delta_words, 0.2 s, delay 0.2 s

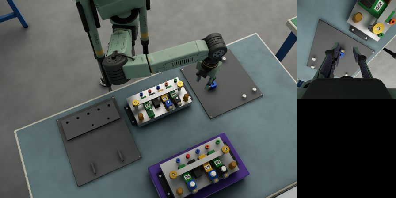R 218 1038 597, -1 100 -1, -81 0 59, 38. Base. Camera 1149, -2 90 44, 100 2 0

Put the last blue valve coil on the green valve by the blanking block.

R right 56 down 49 away 33 cw 29 B500500500
